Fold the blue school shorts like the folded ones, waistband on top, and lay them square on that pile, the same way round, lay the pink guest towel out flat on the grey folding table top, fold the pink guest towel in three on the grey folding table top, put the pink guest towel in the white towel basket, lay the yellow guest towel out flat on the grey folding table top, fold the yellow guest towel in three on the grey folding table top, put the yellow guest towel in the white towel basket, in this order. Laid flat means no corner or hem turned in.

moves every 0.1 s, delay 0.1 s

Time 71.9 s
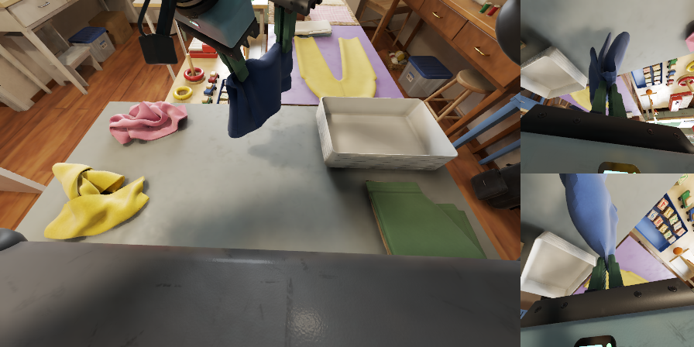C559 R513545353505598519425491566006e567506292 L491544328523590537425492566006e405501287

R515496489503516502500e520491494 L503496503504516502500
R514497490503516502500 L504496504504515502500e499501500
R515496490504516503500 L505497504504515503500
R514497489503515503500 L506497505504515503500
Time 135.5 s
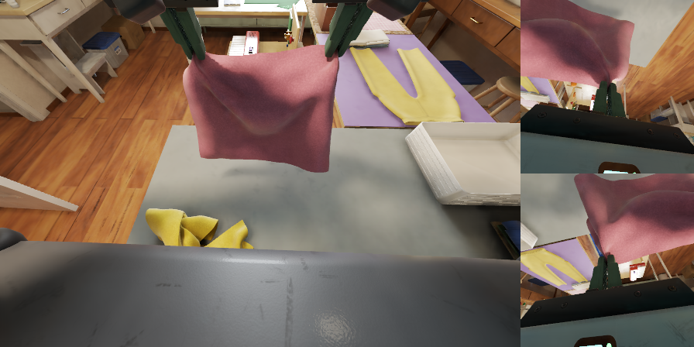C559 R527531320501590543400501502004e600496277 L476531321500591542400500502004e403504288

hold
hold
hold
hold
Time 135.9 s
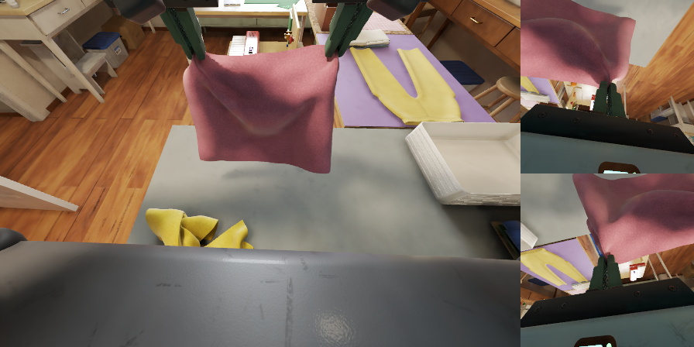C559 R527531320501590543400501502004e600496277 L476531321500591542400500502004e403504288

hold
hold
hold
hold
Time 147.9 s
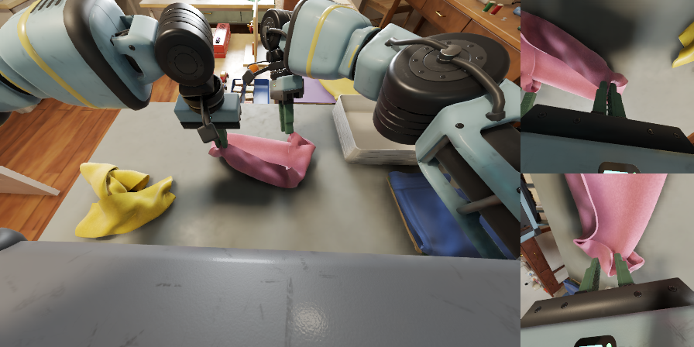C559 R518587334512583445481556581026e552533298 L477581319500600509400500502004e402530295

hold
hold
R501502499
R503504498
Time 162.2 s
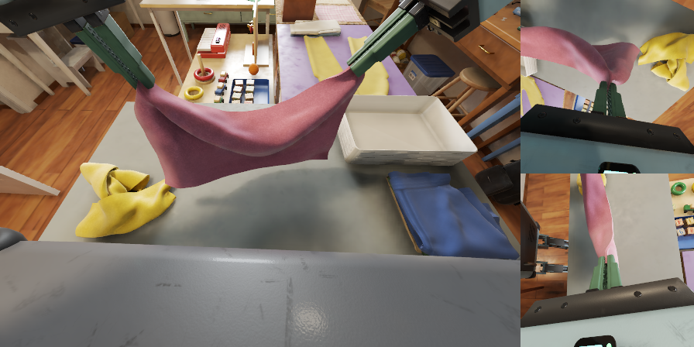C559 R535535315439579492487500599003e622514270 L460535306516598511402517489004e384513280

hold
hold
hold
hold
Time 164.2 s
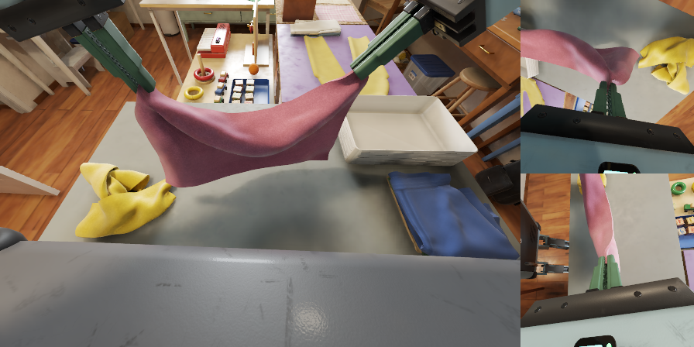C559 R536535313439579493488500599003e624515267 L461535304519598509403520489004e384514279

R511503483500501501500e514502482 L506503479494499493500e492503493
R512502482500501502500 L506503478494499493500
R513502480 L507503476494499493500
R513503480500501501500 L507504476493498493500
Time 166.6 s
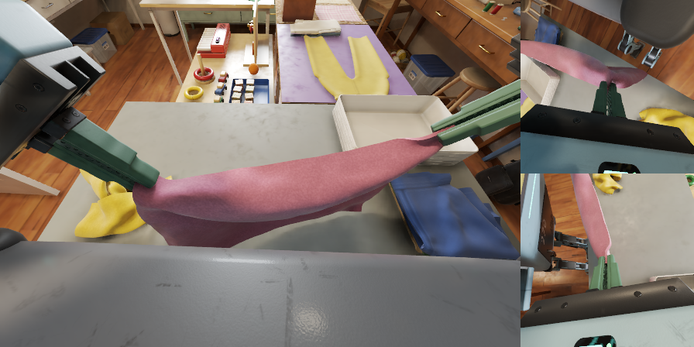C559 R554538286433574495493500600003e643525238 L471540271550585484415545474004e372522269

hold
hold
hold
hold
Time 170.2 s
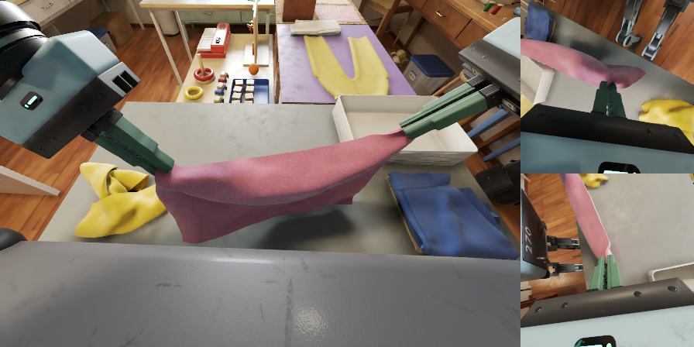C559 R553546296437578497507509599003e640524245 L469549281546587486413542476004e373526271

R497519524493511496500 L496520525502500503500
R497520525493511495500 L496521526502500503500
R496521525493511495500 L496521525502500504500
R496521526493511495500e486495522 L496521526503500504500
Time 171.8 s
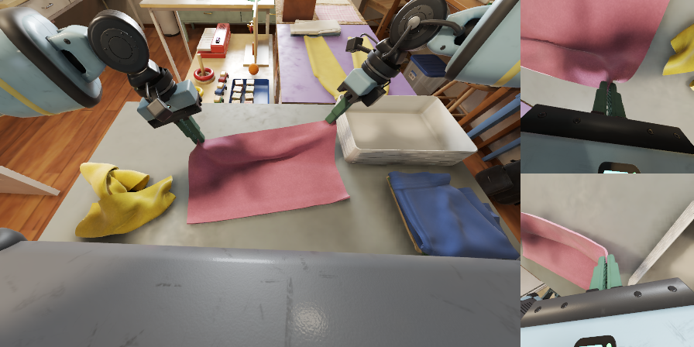C559 R546582340463593499575531559003e614523280 L462584324525597495405524482004e384538284

R497518521497513494500 L497517520502500505500
R497516520497512494500 L497516519502500505500
R497515519497512495500 L497515518502500504500
R497515518497511495500 L497514517502500504500
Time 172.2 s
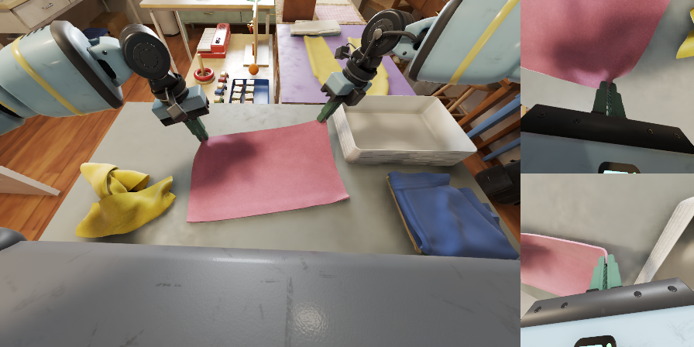C559 R544590349471596500587526542003e604524287 L461591333518598498403518483004e389540288

R497514517497511495500 L498513516502501504500
R497513516497510495500 L498512515502501504500
R498512515497509495500 L498511514502500504500
R498511514498509496500 L498510513502500504500e508499505
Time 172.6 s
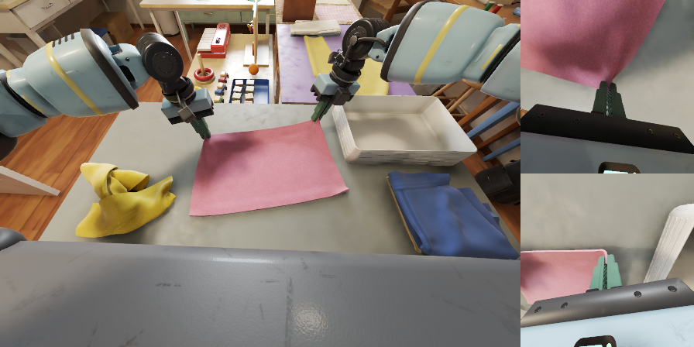C559 R543596357478598499594522526003e594528292 L460597340513599500402513484004e394542291

R498510511498508497500 L498509511501500503500e508498505
R499505506499504498500
hold
R500500500 L500500500
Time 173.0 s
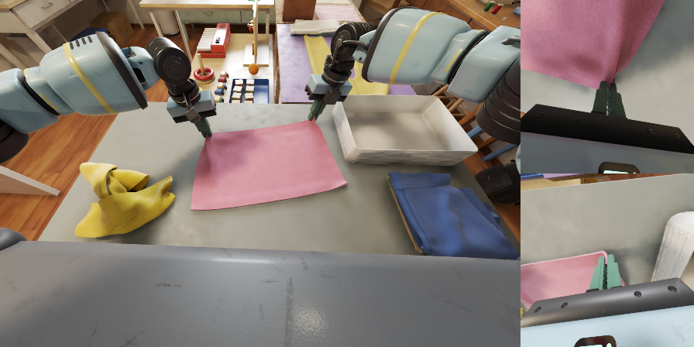C559 R542599361482598497597518516003e586530295 L459600344510600501402510484004e396542292

L500500500500500501500
R500501500500500499500 L500501500
R500503500500501496500 L499503500500500503500
R499506500501501493500 L498505500499500506500
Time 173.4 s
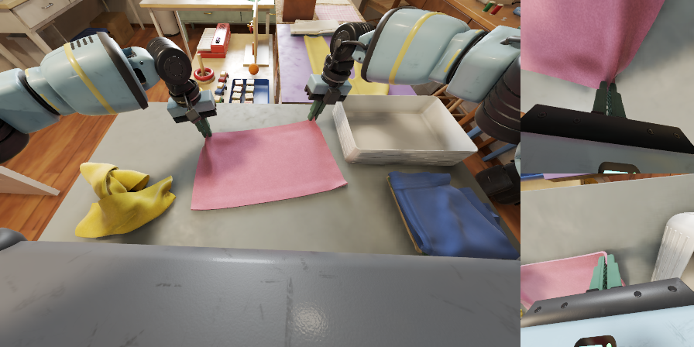C559 R542600361483599498597517516003e586530295 L459600345509600501402509484004e397542292

R499507500501500492500 L497506500499501507500
R500506500501500492500 L497506500499501507500
R500504501501500495500
R500502500
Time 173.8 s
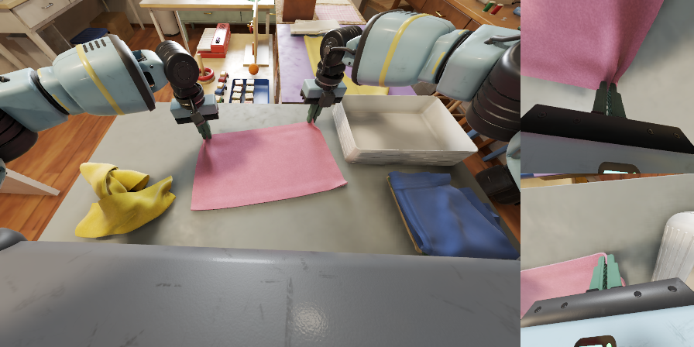C559 R542602361494600499599506515003e582530296 L458603344500600500401500485004e400542294

hold
hold
hold
L500501500
L500502500
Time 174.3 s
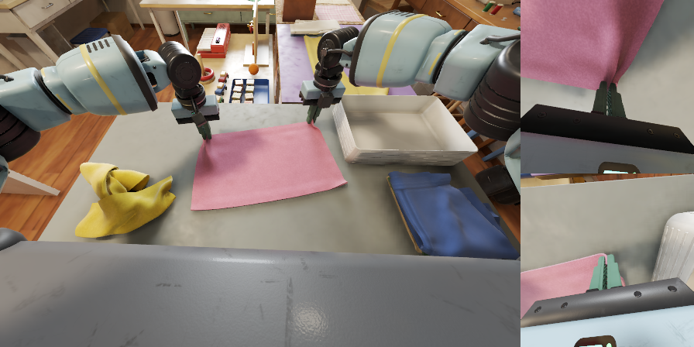C559 R542602361495600499599505515003e582530296 L458603345500600500401500485004e400542294

L499503500
L499503500
L499503500
hold
hold
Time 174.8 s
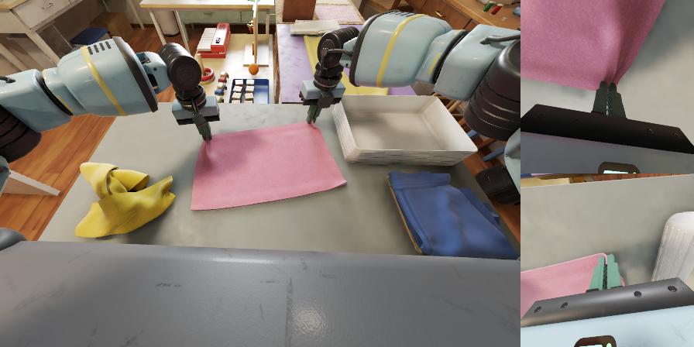C559 R542602361495600499599505515003e582530296 L458603345500600500401500485004e400542294

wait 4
L498510499500500501538
L496522499
L493523499
L491518497
L490513497
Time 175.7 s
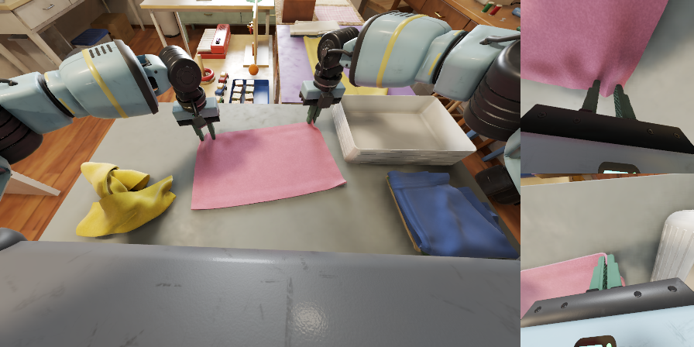C559 R542602362495600500599505515003e581530297 L458604346500600502401500485033e399543295

L489511497
L489510497
L490508497
L493506498
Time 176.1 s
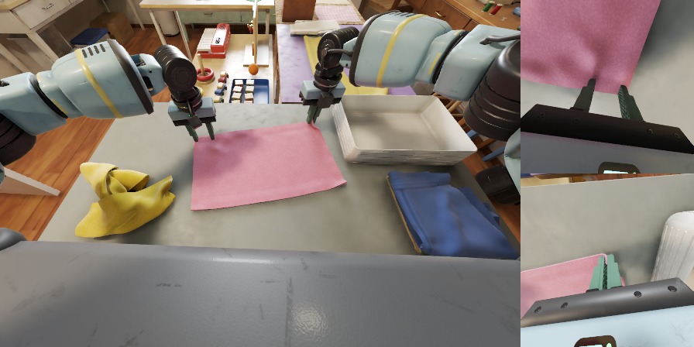C559 R542602361495600499599505515003e582530296 L455604345499600501401500485041e398543293

L495505499
L497504499
hold
hold
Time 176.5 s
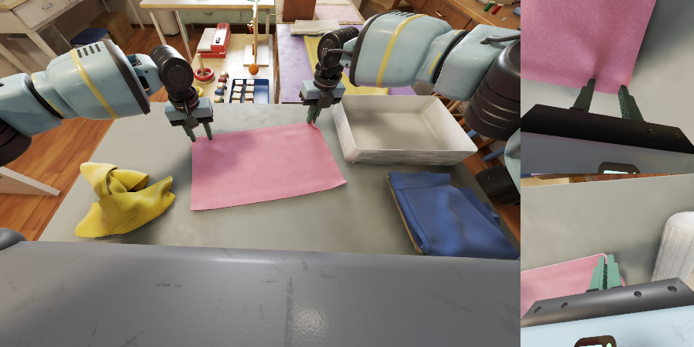C559 R542602361495600499599505515003e582530296 L454604344499600501401499485042e397543292

R499515500500500500513
R498527500
R499522500
R500520499
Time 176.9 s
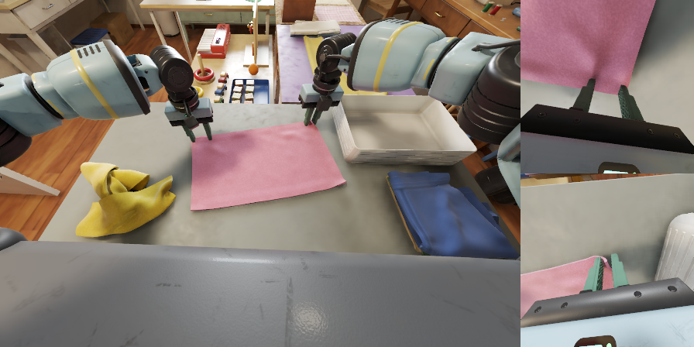C559 R542605362494600500599506515016e581532297 L453604344499600501401499485042e397543293

R504520499499500498500
R507520500499500497500
R510521500499500497497
R513521500499500496509
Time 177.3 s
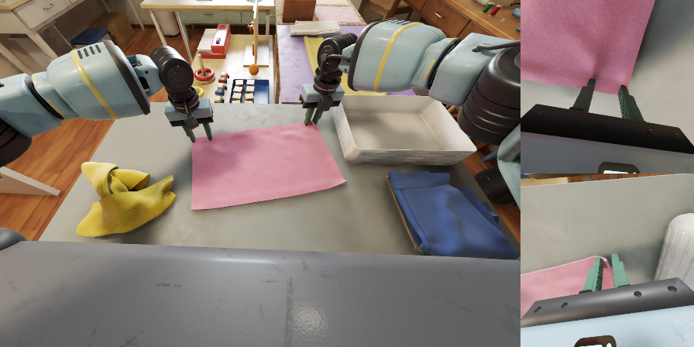C559 R543605362494600500599506515017e582532297 L454604344499600501401499485042e397543293

R517521501
R518521501500500495500
R518522500500500494500
R518522500
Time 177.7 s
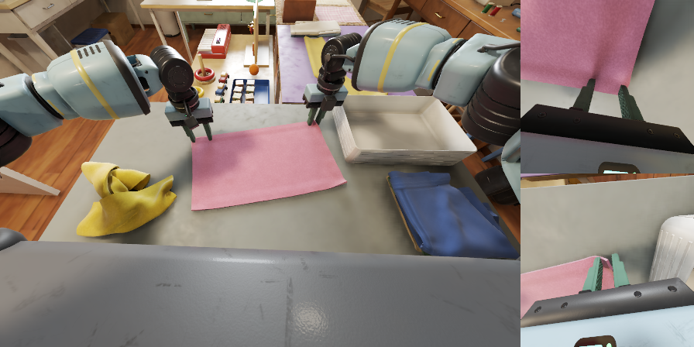C559 R546605363495600501599505516018e583532297 L454604344499600501401499485042e397543293

R516522500499500494500e497503501
R514522500e497503500
Re499507500
hold
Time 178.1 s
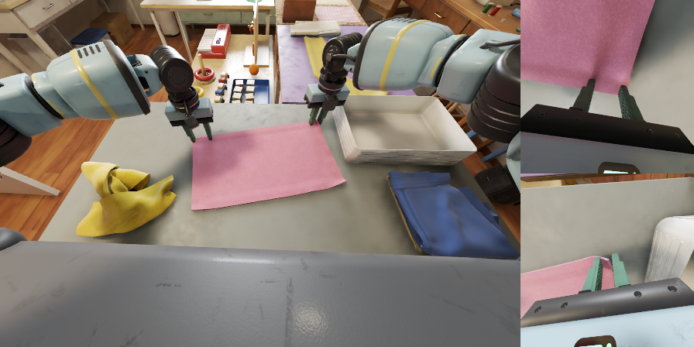C559 R547605363496600501599504516018e583531297 L454604344500600501401500485042e397543293

hold
R516512499 L500499501
R519502499498500493500 L500492501
R515491499499500493500 L501484502
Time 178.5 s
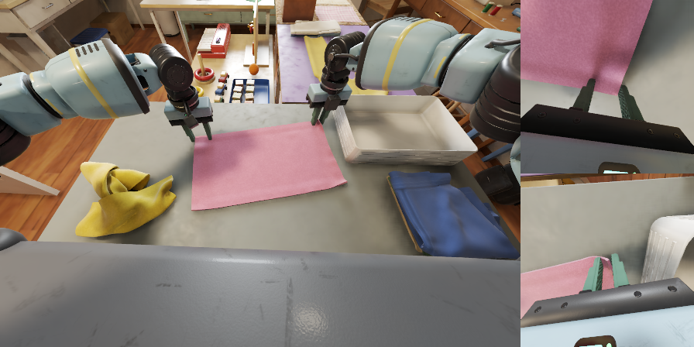C559 R550605362498600500599502515017e584530296 L453603344499600500401499485042e397542293

R506479498500499495500 L501478501
R500470495500496497500 L503475500
R497468493500493499500 L506475499499500499500
R494471491499492500500 L511474500e509486505
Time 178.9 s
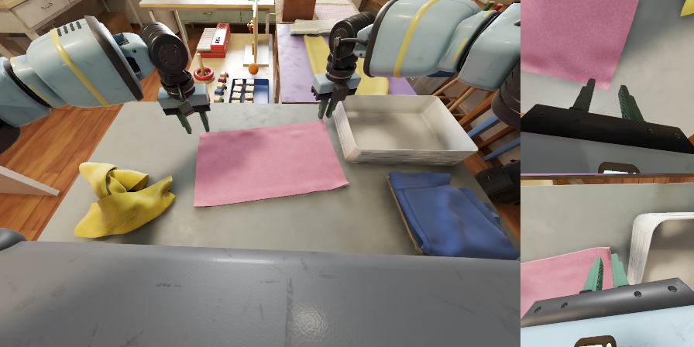C559 R552595360504600499598496520016e585525295 L454593344499600500401499485042e397539293

R494478491499493500500 L512479501e508488504
R496490495 L507490501500499500500e506492503
R499499498 Le502498501
L500500500500500500500
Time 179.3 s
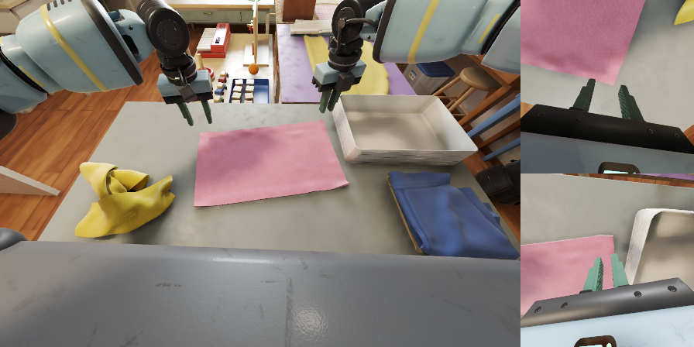C559 R550588358504600499596497527016e587519293 L458586344500600500401500484042e399535294

hold
hold
R500498485500501501500 L504499500
R500496470500502501500 L509499501499500500500
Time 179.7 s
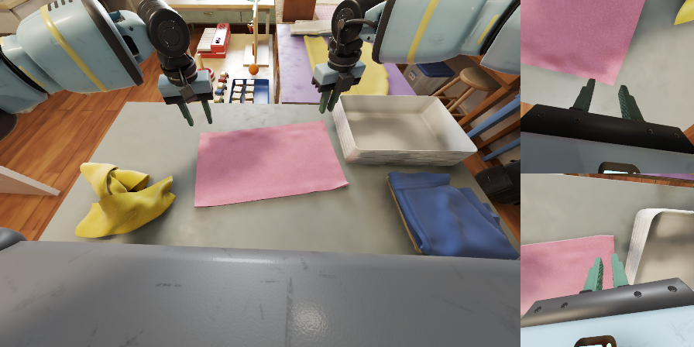C559 R550588357504600499596497527016e587519293 L458587344500600499401500484042e399535294

R502495461501503501500 L513498502498501500500
R502496458501503502500 L515499503498501499500
R502497455500503502500 L517499503498501499500
R502499453499504502500e527488480 L518500504498501499500
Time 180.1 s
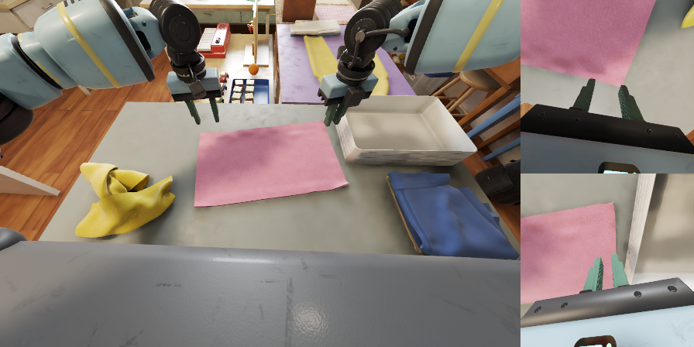C559 R550586340502600500597498523016e599513286 L464586345500600497401500485042e404535296

R502503454500504501500e523489481 L520501504498501500500
R503507455500503501500e522496483 L522502504498501500500
R504515458499502501500e523511487 L522503505497501500500
R504522463499502500500e520517491 L522505506497501499500
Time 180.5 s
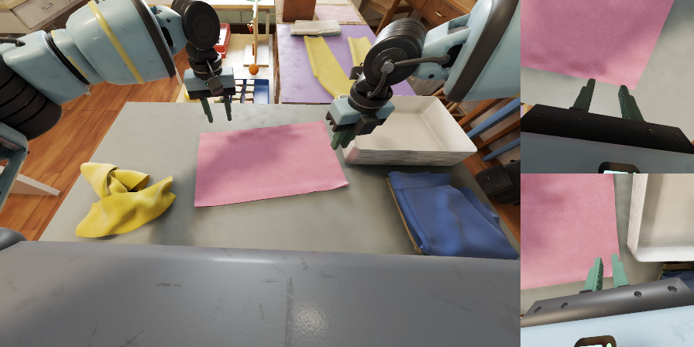C559 R551588320500600501598500518016e610509278 L473586347501600493401500487042e413535299

R504526467e514514494 L521506506498501499500
R503523473500501500500e510510495 L518505505
R502514485e506506497 L510503502499500500500
R500505495e502501499
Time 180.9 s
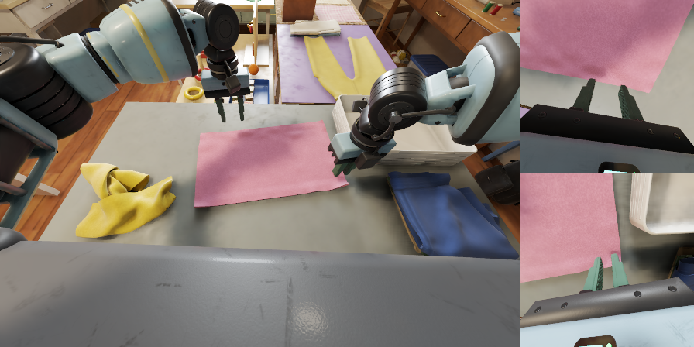C559 R553598307500600500599500516016e617515275 L481588349501600490401500488042e422536302

hold
R500500500
hold
hold
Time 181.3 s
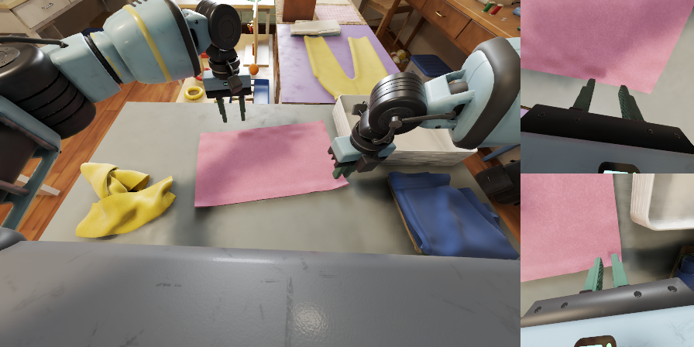C559 R553598307500600500599500516016e618515274 L481588349501599490401500488042e424536302

hold
R500501500
hold
hold
hold
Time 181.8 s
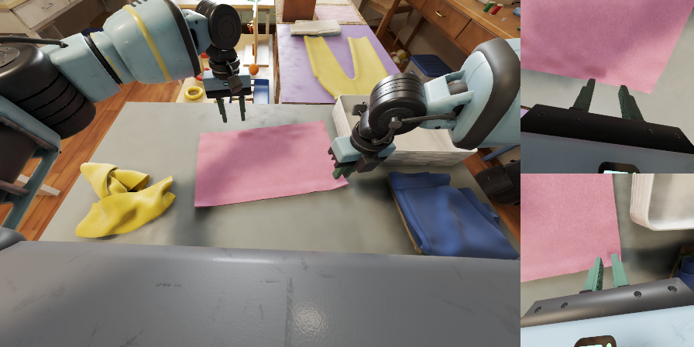C559 R553599307500600500599500516016e618515275 L481588349501599490401500488042e424536302

R501501500
R501503499
R501505498
R501505497
R501505497
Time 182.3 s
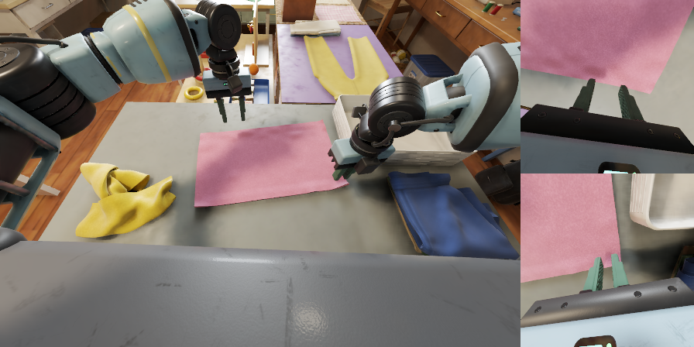C559 R553600306500600500599500516016e618516274 L481588349501599490401500488042e424536302

R501505498
R501505498
R501505498
R500505498
